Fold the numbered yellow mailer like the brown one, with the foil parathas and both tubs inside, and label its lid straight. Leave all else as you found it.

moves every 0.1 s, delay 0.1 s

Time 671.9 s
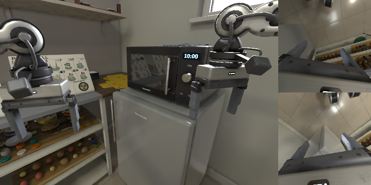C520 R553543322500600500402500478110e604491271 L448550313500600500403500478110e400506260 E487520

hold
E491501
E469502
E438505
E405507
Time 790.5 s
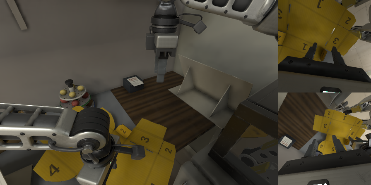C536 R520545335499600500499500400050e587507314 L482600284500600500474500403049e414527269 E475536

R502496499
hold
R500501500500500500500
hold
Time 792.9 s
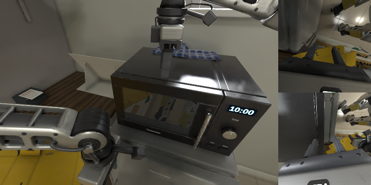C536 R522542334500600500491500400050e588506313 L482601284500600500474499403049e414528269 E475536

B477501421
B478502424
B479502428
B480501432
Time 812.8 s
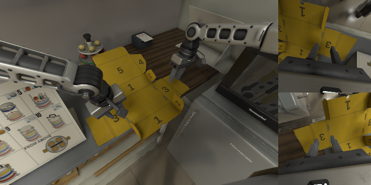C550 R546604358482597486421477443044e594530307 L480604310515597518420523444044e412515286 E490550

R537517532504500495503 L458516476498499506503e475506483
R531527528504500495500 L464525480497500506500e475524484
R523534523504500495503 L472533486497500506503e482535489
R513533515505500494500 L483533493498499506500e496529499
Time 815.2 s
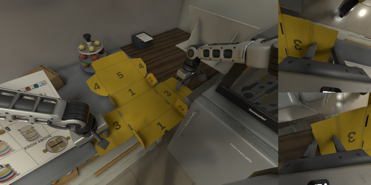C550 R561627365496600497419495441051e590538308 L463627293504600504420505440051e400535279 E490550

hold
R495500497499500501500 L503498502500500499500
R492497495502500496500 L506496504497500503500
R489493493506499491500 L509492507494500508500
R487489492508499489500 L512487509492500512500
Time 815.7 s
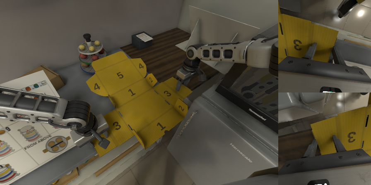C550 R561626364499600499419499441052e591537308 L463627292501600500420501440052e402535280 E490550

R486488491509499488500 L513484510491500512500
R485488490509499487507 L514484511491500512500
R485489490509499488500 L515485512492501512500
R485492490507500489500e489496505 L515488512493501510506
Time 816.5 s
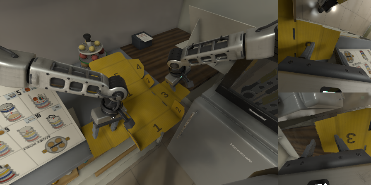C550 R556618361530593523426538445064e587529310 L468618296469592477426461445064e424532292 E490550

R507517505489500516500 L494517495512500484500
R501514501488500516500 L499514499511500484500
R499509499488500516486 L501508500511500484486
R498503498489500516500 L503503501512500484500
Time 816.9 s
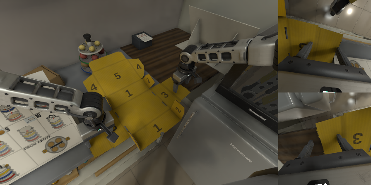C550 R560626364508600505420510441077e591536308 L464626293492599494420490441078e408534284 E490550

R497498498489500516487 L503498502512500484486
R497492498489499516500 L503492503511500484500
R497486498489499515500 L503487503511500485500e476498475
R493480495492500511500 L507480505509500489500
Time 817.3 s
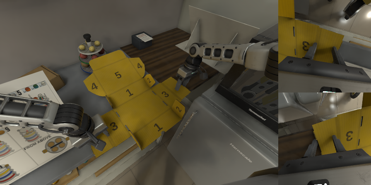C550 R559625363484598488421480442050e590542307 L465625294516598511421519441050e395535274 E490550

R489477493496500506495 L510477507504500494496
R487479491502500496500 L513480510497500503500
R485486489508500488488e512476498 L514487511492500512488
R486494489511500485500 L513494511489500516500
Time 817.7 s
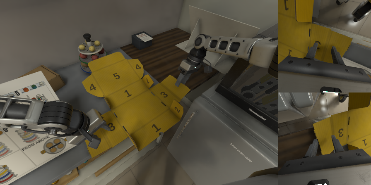C550 R555616360477596483423471443046e593539307 L469616297524596517423529443046e393531272 E490550

R489502491511500486490 L511501508489500515490
R494514496508500489500 L505513503491500511500
R499522500505500493490 L500522499494500507490
R502519501502499497500 L497519498497500504500
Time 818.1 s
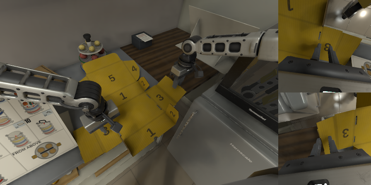C550 R551616357497600498419496441024e594532307 L474616300503600502420504440024e409528286 E490550

R503511502 L497510498
R502504501500500500500
hold
hold
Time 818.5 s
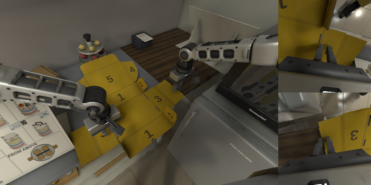C550 R552622358500600500420500440014e592535308 L473622299500600499420499440014e411531287 E490550

R500500500500500500486 L500500500500500500486
hold
hold
hold
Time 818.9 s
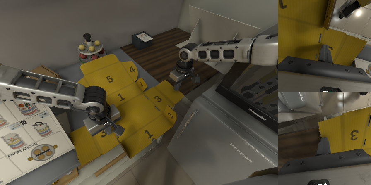C550 R552622358500600500420500440000e592535308 L473622299500600499420499440000e411531287 E490550

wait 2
R503495503498501503514 L489498493502500498521
R505492504496502506540 L477495486503501497540
R500494499495501507540 L468493480503501496540
R493499494496500506520 L463493477502500496520
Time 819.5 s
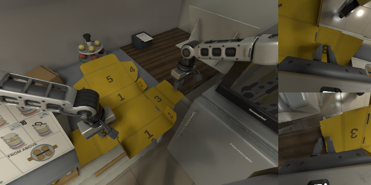C550 R553620359495600497419495442030e593535307 L468621296502600502419503441030e405530283 E490550

R494500495498500503500 L461496475502500496500e455500454
R497501498 L462500476503501496500e457508446
R498504499 L470506481503501497500e468513452
R498509499499500501500 L480511487502500497500e480511465
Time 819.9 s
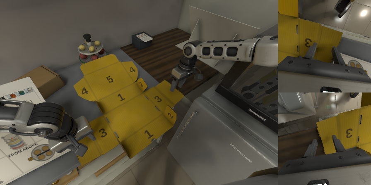C550 R551620357490599493419488442050e594536307 L452619286509599506419511442050e386530263 E490550

R499511499 L491515494502500497500e491509482
R498509499 L499517499502500497500e498513492
R498506499 L502515501501500498500e500513497
L501511502e501512498
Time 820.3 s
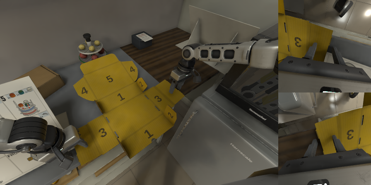C550 R550624356489599492420487442050e593538307 L447625282513599509420516443050e381535253 E490550

Le501508499
L501507501
hold
hold
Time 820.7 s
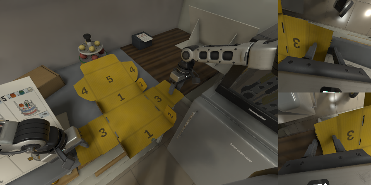C550 R549625356489599492420487442050e592538307 L447626283513599509420516442050e381538253 E490550

R500500500499500501500 L505504504498500502515
R499501500 L508502507496500506529
L508504506495500507500
R499501499 L508505506497500504500
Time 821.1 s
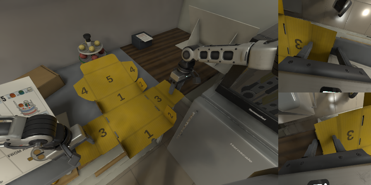C550 R549625356488599491420485442050e592539307 L449626284508600505419509442079e384538259 E490550

R499501499500500501500 L509503507499500501500
R500502500499500501500 L509502507
R502502502499500501500 L510502507
R504501503499500502500 L512502508
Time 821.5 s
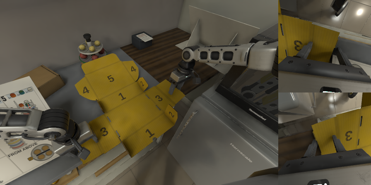C550 R550625356487599491420485443051e592539307 L451627286503600502419504442079e388539265 E490550

R506501504498500502500 L513502509
R506500504498500503500 L513502509
R500495501496500506500
R494488496494500509500 L504502503
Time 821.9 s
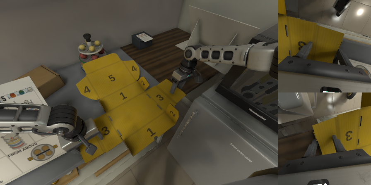C550 R551625357484598489420481443051e592540307 L456627289503600502419503442080e392540269 E490550

R489481493493500509500e502493500
R485478490495500506494e504489500
R482481488502500497500
R480488486507500489487
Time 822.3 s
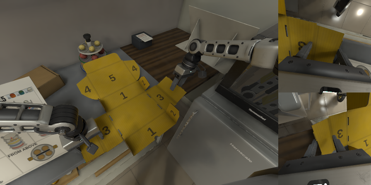C550 R549617356474595482423469445046e594538307 L456627289503600502419503442080e392541270 E490550

R483495488510500486500
R487503491510500486490
R493515496508500489500
R499523500505500492490
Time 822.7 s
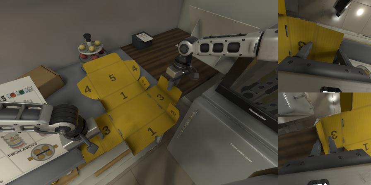C550 R542614351493600495419491442024e594531307 L456627289503600502419503442080e392541270 E490550

R503522501503500496500
R503516502501500499485
R502511501
R501508501
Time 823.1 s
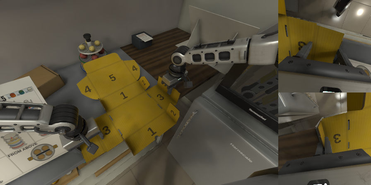C550 R543622351500600500419500442003e591534309 L456627289503600502419503442080e392541270 E490550

R501509501
hold
hold
L500498502504501494484e491495490
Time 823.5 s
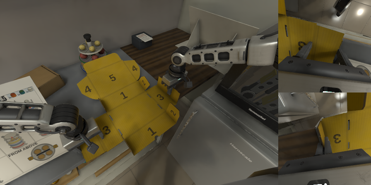C550 R543622352500600500419500442002e591534309 L456627290503600502419503442080e393541270 E490550

L497493501508501488470
L500488504511501484500
L504484505511501484500
L508479507509500488500
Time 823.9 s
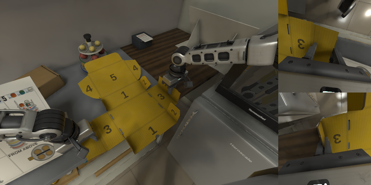C550 R544622352501600501419501442002e591534309 L454625289515598511420519443051e385539261 E490550

L512476510505500493495
L516479513498500502500
L519486515493500510486
L519495514491501514500
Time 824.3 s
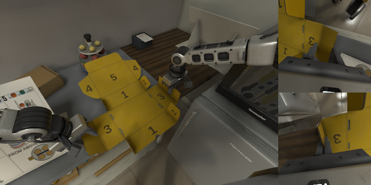C550 R544622353501600501419502442002e591534309 L458616291523596516422528444047e384536258 E490550

L514503510490501515490
L507513505492500511500
L501522501494500507489
R498506497 L498520499497500504500
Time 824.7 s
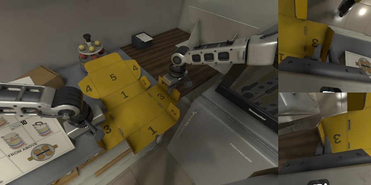C550 R543622352501600501419501442002e590534309 L463616295503600503418504443024e396535276 E490550

R497504496 L498510500499500501486e504502503
R497502496 L499504500
R497501496499501501500
hold
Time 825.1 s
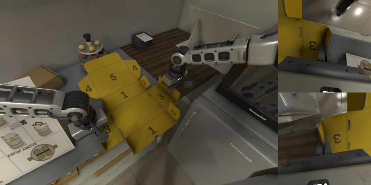C550 R543622352501600501418501442002e590534309 L462621295500600500418500442002e399536277 E490550

R497501497 L499503499
hold
hold
R496489498501500498500 L502490501497500503500
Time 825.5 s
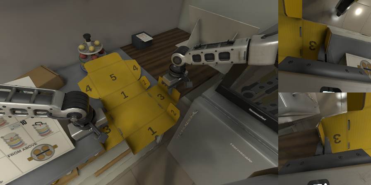C550 R543622351501600501418501442002e591534309 L462621295500600500418500442002e399536277 E490550

R494477497504500495500e497482503 L505477504495500507500
R489469496505500493500 L510469509495500507500
R484468492504500494500 L514468512496500506500
R477470489502500497500 L518470516498500503500
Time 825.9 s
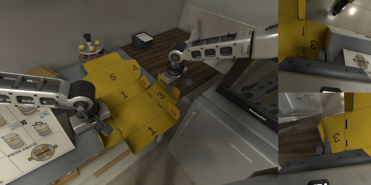C550 R541614350509599506419510443002e590528309 L464614296492599494419490442002e404532282 E490550

R474474486 L522474519
R469481483 L527481522
R470490484 L526489521
R491501499 L505501507
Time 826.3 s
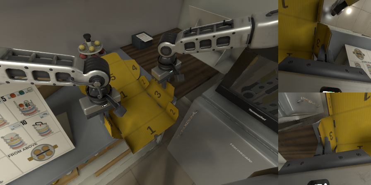C550 R531603345512599508419515443002e585523311 L473603304488599491420485442002e413527288 E490550

R515511515499500501500e506505498 L481511490
R525521521498500502500e511509496 L471521483501501498500
R521527518497500503540 L475527486502500497540
R511521510498501503540 L486521494502500497540
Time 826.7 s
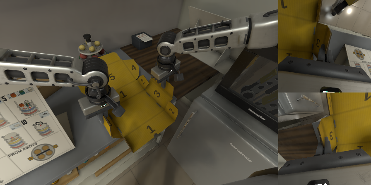C550 R534606349511599508420514442002e586524312 L469605302489599492420486442002e409529286 E490550

R504510504499501501540 L495509497501501499530
R502500501500500500512 L499500498
R501500500500500500500 L500499499500500500500
hold
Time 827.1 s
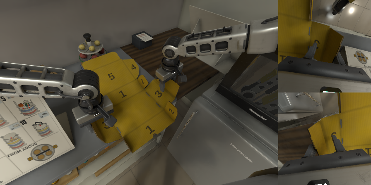C550 R537611351509599506419511442050e587527311 L465610299491599494419489442050e405531283 E490550

R500498500 L500499500500500499500
R501487500498500503500 L499489499502500497500
R502476501497500505500 L498478499503500495500
R502471502496500506500e508495497 L498473499504500495500e485483488
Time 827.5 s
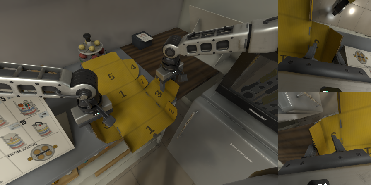C550 R537609351507600505419509442050e588526310 L465608299493600495419492442050e404530282 E490550

R502472501496500505500e509489495 L498473498504500495500
R501475501498500503500 L498477499
R500478498500498501500 L500482501500498499500
R497483489502492500500 L504485504499492500500
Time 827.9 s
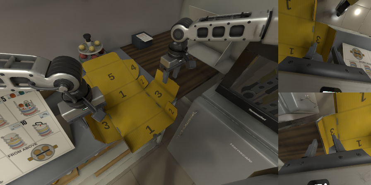C550 R538597351500600501419501442050e592522308 L464597299500600500419500442050e398523277 E490550

R494486479504485499500 L508485509500485500500
R492492472504482499500 L513490514500482500500
R491499469504482499503 L515497517500481500500
R491503469505482499500e507496495 L516502519500481500500
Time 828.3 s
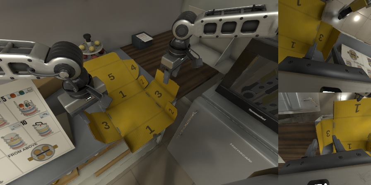C550 R535591343500600505431504428050e596519306 L467591302500600500431500428050e401521279 E490550

R491504469505481499500e505496496 L517503518500481500500
R491504469505481499500e504498497 L517505518500481500500
R491505469505482499500 L516507518500481500507
R491506469504482500500 L515509517501482500500
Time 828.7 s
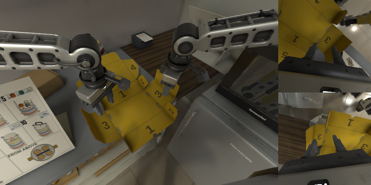C550 R532592330499599513454512412053e599517304 L475592310500600499455499411050e409522285 E490550

R491509469504482499500 L514512516501482500508
R492513471505482499500 L512516514500481500500
R493518475505481499500 L510518513500481500506
R495524479504481499500 L508520510501482500500
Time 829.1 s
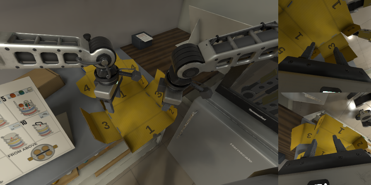C550 R528596316496598520480519404053e598519304 L481598317500600499482499402062e417526290 E490550

R497527483504482499500e496514504 L506522508501482500506
R498530487505482499500e497515504 L504524506500481500500
R499531491505481500503e496516503 L503524505500481500506
R500532493505481500500e499520500 L502524503501482500500e505507501
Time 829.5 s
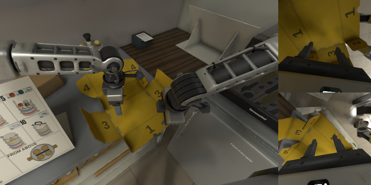C550 R526607309491596525508526404053e596525306 L484606321500600499510500401074e421531292 E490550

R500531495505482499500e503526497 L502525502501482500506e506512501
R500524496505482499500e505525494 L501525502500482500500
R500515498505482499500e511519491 L501524502500481499506
R501508498505482499500e512511491 L501519502500481500500
